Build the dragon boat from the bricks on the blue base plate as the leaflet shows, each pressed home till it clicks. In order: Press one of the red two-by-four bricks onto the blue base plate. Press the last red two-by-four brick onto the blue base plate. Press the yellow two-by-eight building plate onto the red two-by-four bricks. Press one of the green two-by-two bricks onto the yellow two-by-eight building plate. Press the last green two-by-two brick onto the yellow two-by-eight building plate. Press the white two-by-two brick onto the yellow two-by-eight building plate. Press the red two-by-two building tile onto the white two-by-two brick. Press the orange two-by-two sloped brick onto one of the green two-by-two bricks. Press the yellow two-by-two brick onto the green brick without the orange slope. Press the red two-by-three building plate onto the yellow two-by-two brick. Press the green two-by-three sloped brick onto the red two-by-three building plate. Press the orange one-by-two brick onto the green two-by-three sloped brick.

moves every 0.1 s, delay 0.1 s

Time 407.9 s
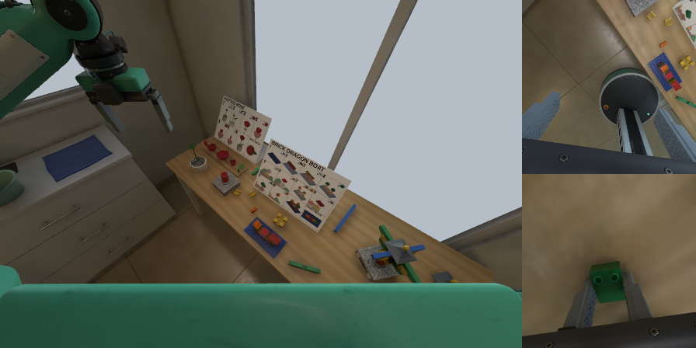C550 R665708255500600500464500593031e661561234 L427566339500600500600500500110e357551294

R499479499
R498465498500503500500
R494456496500506500500
R483457489500507500500
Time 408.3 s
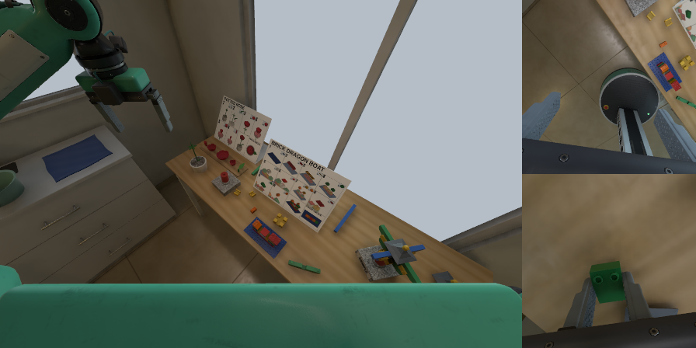C550 R664697255500600500467500594031e661553235 L427566339500600500600500500110e357551294

R472466480500507500500
R465479475500508500500
R462490473500508500500
R460496471500508500500e499501480
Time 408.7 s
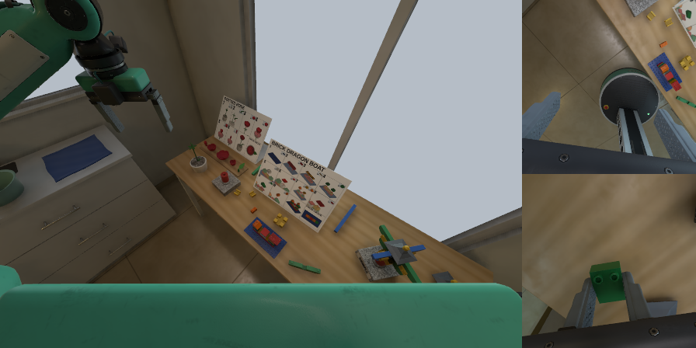C550 R653685247500600500477500597031e660538234 L427566339500600500600500500110e357551294

R457498469500508500500e500503482
R455498468500508500500
R453498468501509500500
R451499470501509500500
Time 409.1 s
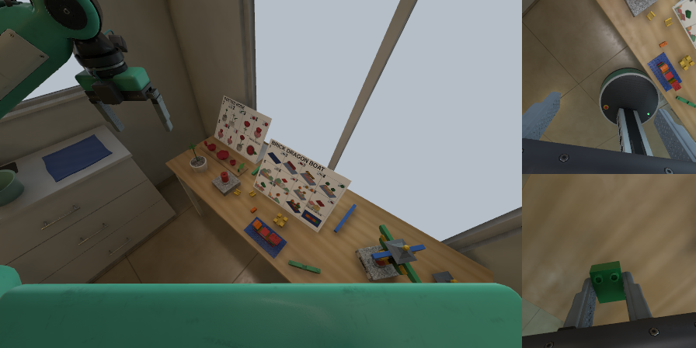C550 R635684235500600500488500599031e659538225 L427566339500600500600500500110e357551294

R450499475500508500500
R448498482500508500500
R446498490500509500500
R446498500500509500500
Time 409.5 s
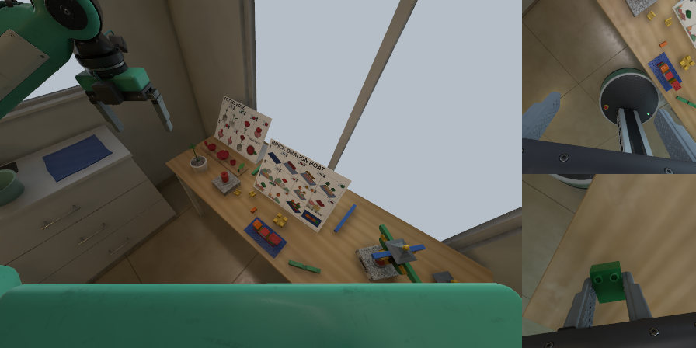C550 R613683226500600500501500600031e660546223 L427566339500600500600500500110e357551294

R446498510500508501500
R449498519500508501500
R453498527500509500500
R457497533500509500500
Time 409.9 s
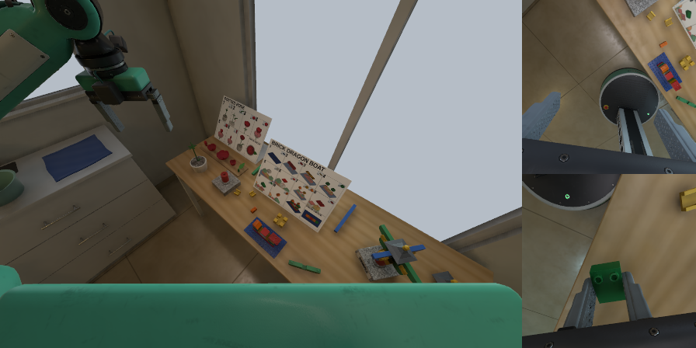C550 R591682231500600500513500599031e661563233 L427566339500600500600500500110e357551294

R459497538500508500500
R461498539500508500500
R462498539501508500500
R462497539501508500500
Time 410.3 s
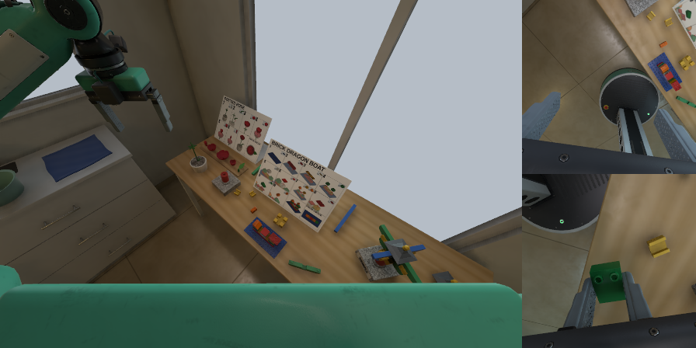C550 R572681250500600500527500596031e656585252 L427566339500600500600500501110e357551294

R462497540500508500500
R462498540500509500500
R462498540500509500500
R462498539501508500500
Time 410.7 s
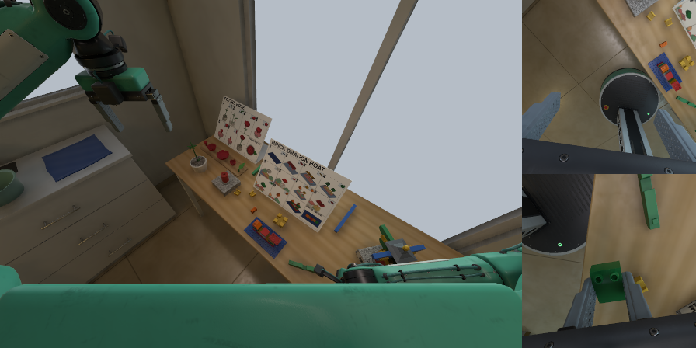C550 R556680267500600500539500592031e645599268 L427566339500600500600500501110e357551294

R462498539501508501500
R462497540501508501500
R463497540500508500500
R463497540500509500500e465513535
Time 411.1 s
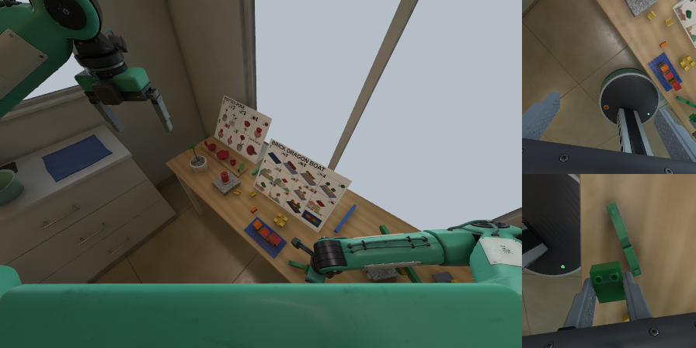C550 R542679282500600500549500587031e636606280 L427566339500600500600500501110e357551294

R462498539500509500500e464511533
R462498540501508500500e463510530
R463499540501508501500e464509526
R464501538501508501500
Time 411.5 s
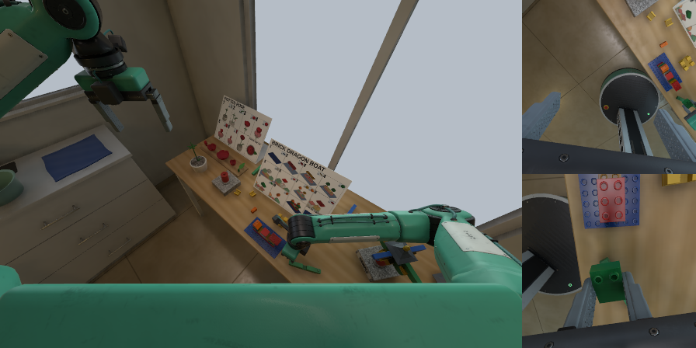C550 R526679299500600500559500580031e620611293 L427566339500600500600500501110e357551293

R466503536500508500500
R474507528500506500500
R487513514
R497513503501501501500
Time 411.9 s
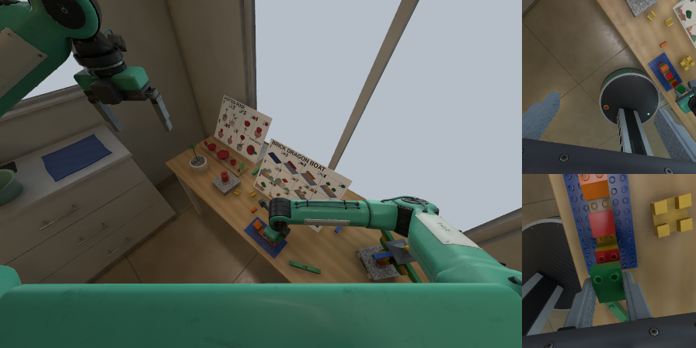C550 R514681313501600499567500574031e606614301 L427565339500600500600500501110e358551293

R501507499
hold
hold
hold
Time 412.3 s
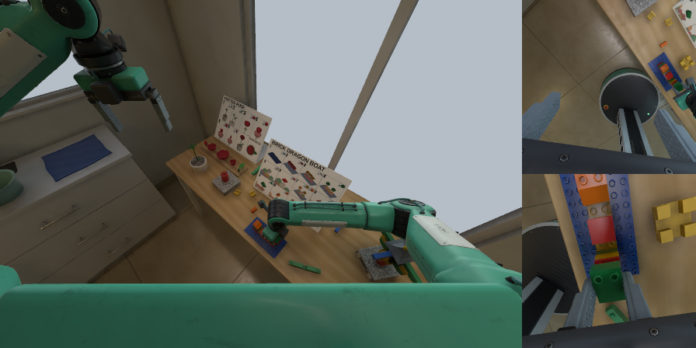C550 R513684314500600500567500574031e605616301 L427565339500600500600500501110e357551294

hold
hold
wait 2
R502499499
hold
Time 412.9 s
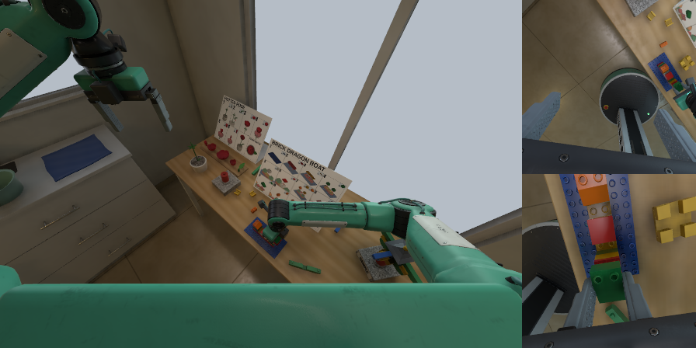C550 R513684314500600500567500574031e605616301 L427565339500600500600500500110e357551293

hold
hold
R501502499
R501504498
R501504498
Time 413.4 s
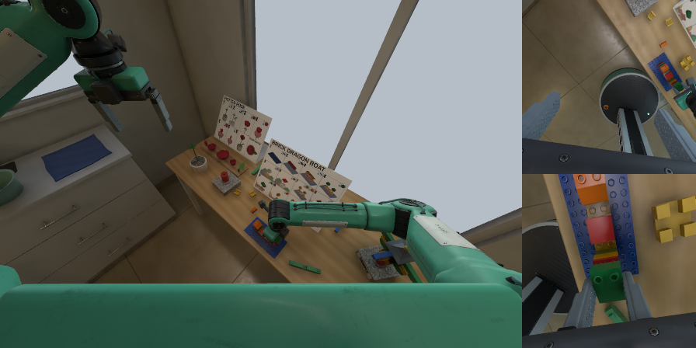C550 R514685314500600500567500574031e606616301 L427565339500600500600500500110e357551293

R501503499
R500503500
R499502500
R501501498
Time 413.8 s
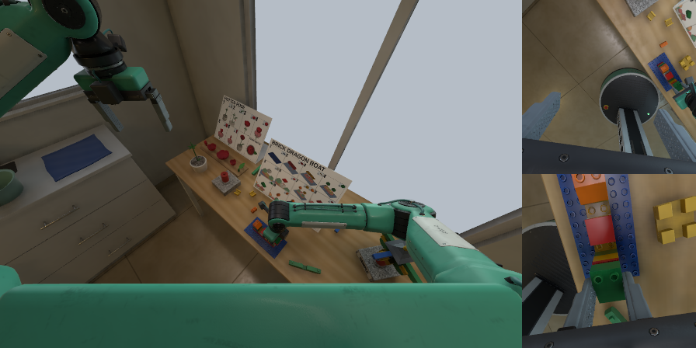C550 R513686314500600500567500574031e605617300 L427565339500600500600500500110e357551293

R503500498
R502504498
R500507499
R500508499
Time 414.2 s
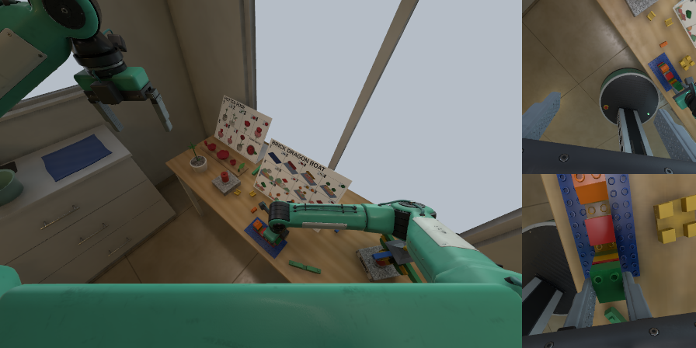C550 R514687314500600500567500574031e605617300 L427565339500600500600500500110e357551294

R500510499
R500508499500500500500
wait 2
R500504499
R500501499500500500517
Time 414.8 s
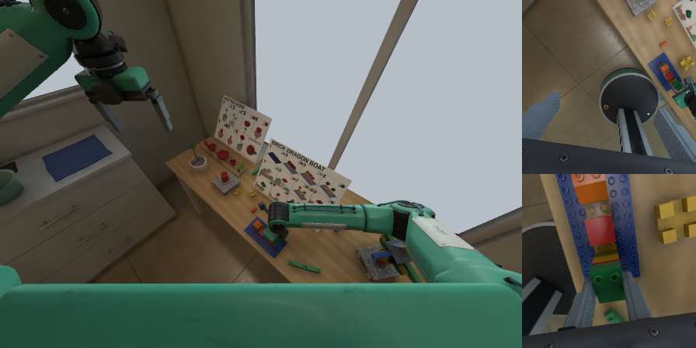C550 R514687314500600500567500574031e605617300 L427565339500600500600500500110e357551294

R500500499
hold
hold
hold
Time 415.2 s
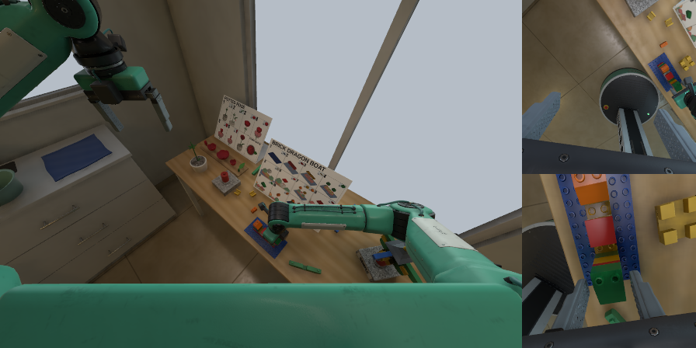C550 R514688313500600500567500574048e605617300 L427565339500600500600500500110e358551293

hold
hold
R501490500
R500480502
R494475511500501500500e495489512
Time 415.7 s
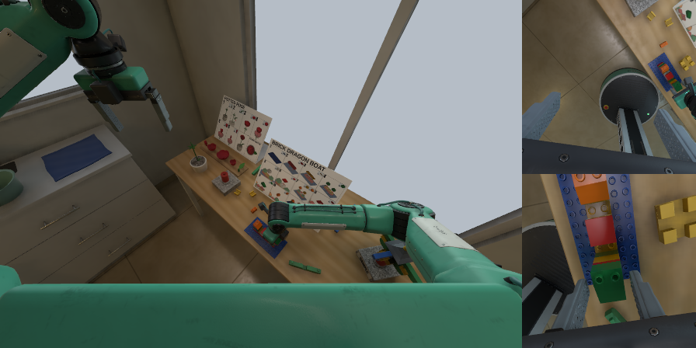C550 R514686313500600500567500574048e605617300 L427565339500600500600500501110e357551293

R487478522500503500500e486489517
R481490535500504500500
R476503543500504500500
R474510547500504500500
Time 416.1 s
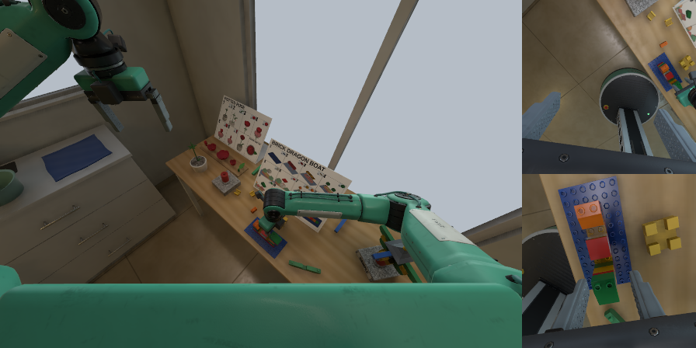C550 R509678323500600500570500572048e600613306 L427565339500600500600500501110e357551294

R474510548500505500500
R475511547500505500500
R476513545501504501500
R477516543501504501500e459498510
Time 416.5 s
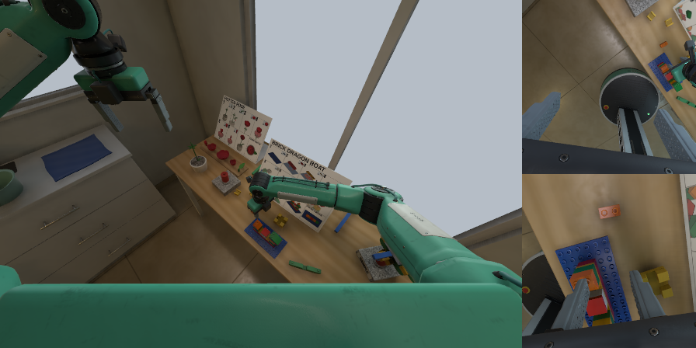C550 R498683343501600499575500567048e585614312 L427565338500600500600500501110e358551293

R480519537501504500500
R488520523501503500500
R497518507
R501511500
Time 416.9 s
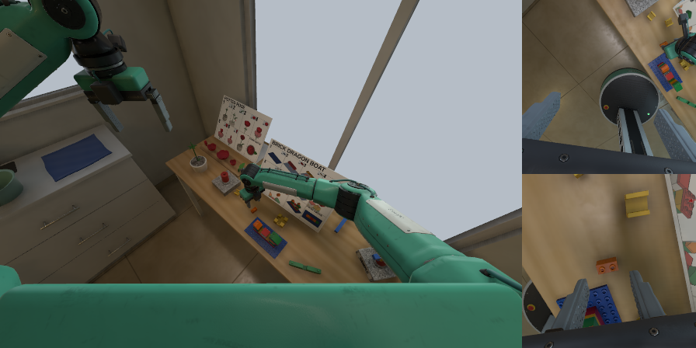C550 R489691358501600499578500562048e569614314 L428566338500600500600500501110e358551293

hold
R501500499
R501500499
hold
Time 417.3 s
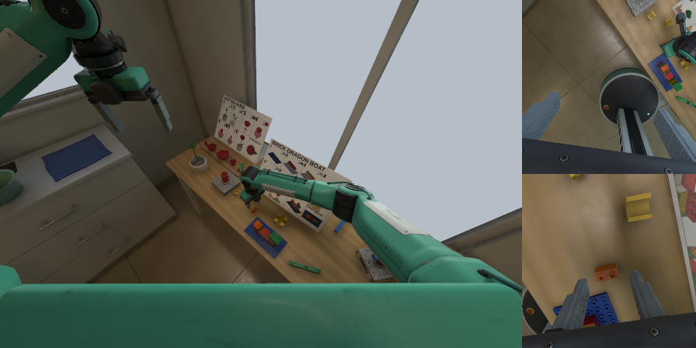C550 R489694359500600500578500562048e568615314 L428565338500600500600500500110e358551293

hold
R502505496500498500500
R502511494500497500500
R502518494500496500500
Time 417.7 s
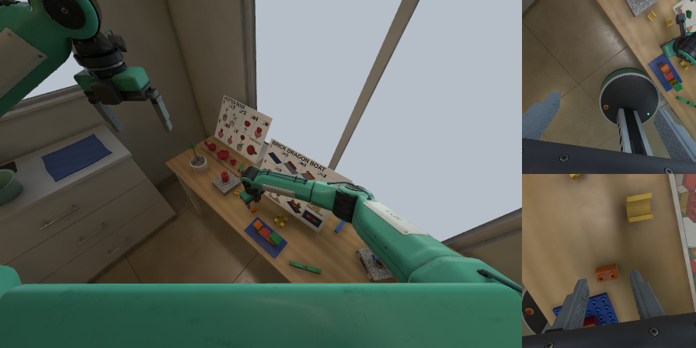C550 R489695358500600500578500563048e568616313 L428565338500600500600500501110e358551293

R501522495500496500500
R501520497500497500500
R500514498
R500508499
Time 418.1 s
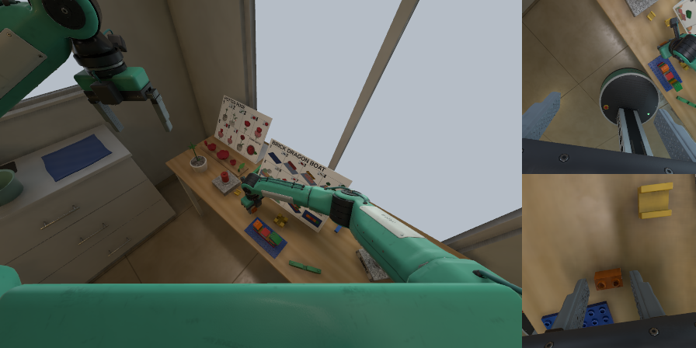C550 R490704356501600500574500567048e566619311 L428565338500600500600500500110e358551293

R501505499
hold
hold
R501499499500500501460
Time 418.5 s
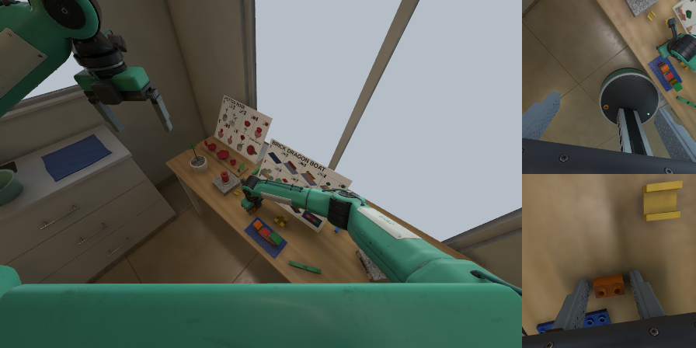C550 R489706356500600500574500567048e565620310 L428565338500600500600500501110e358551293

R501499499500500501460
R501499499500500500460
R501499499500500500490
R501499499500500500490
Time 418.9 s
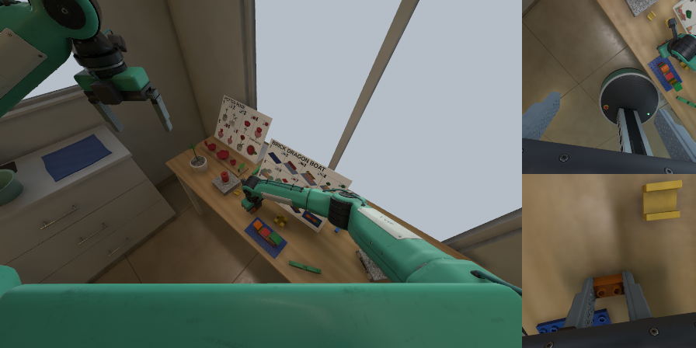C550 R489706356500600500574500567031e565620310 L428565338500600500600500500110e358551293

R501499499500500500490
hold
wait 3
R501491499
R501482499e505492506
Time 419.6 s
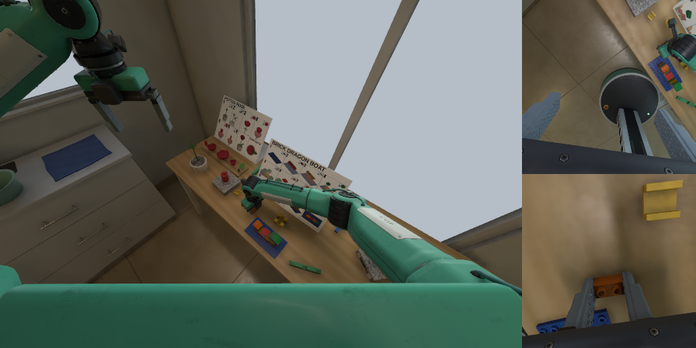C550 R489706356500600499574500567031e565620310 L428565338500600500600500500110e358551293

R501470499e509487509
R502461497500499500500
R506457489500498500500
R512460479500497500500
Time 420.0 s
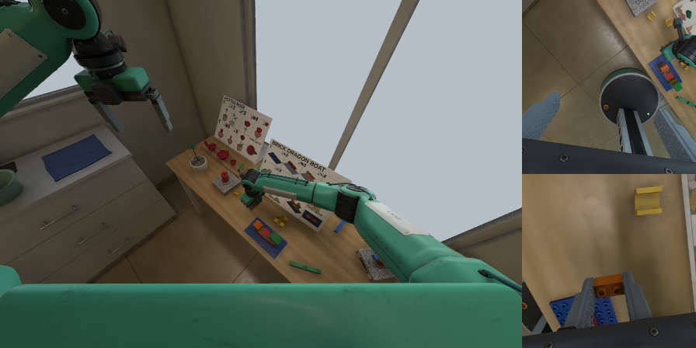C550 R490693356500600500573500568031e570616313 L428566338500600500600500501110e358551293

R518467468
R521476461500498500500
R523483458499498500500e533497493
R523486456499497500500
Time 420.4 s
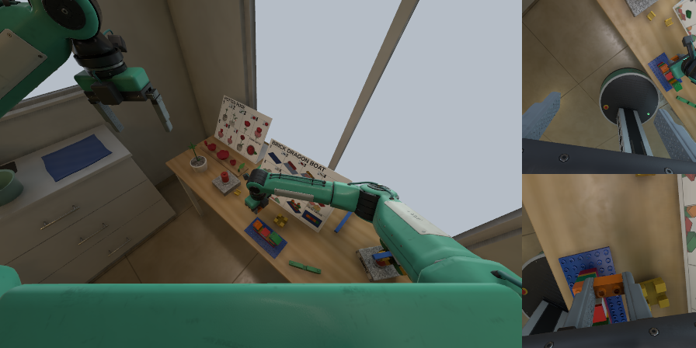C550 R498680340500600501571500571031e587613312 L428566338500600500600500500110e357551293

R524488456
R524491455499498499500
R522495458499498499500
R519499463500498500500
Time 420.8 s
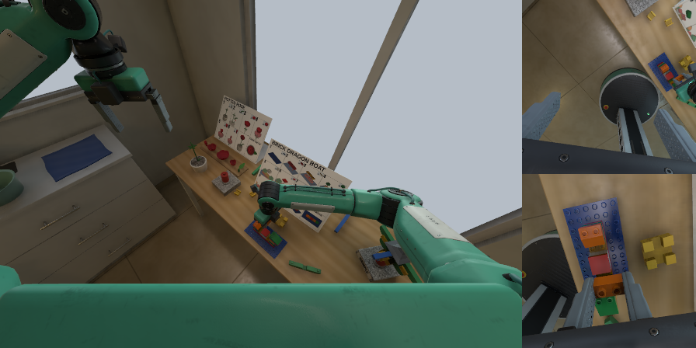C550 R507676324500600500568500573031e597613308 L427566338500600500600500501110e357551293

R513507478
R505512491
R501509498
hold
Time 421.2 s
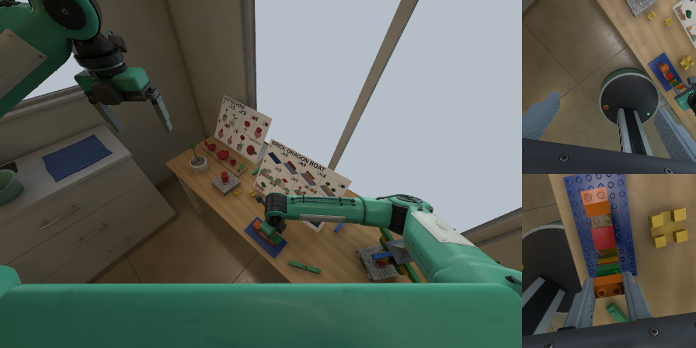C550 R511679316500600500568500574031e603615303 L427566339500600500600500500110e357551294

hold
hold
R501502498
R502504497
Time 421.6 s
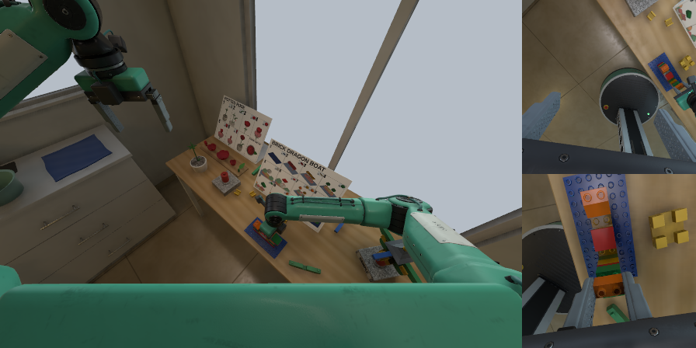C550 R511679316500600500568500574031e603615303 L427566339500600500600500500110e357551293

R502504498
R501503499
R500502500
R499502500
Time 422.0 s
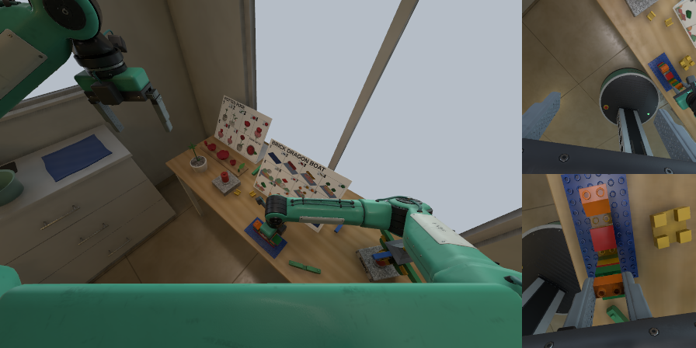C550 R511681316500600500568500574031e603616302 L427566339500600500600500501110e357551293

R500501499
R502500498
R502502498
R501504499e499499502
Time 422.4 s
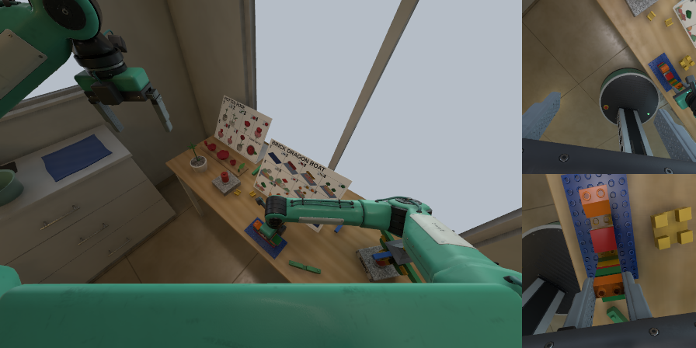C550 R511682316500600500568500574031e603616302 L427566339500600500600500500110e357551293

R500505499
R500504499
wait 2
R501502499
R501500499500500500517
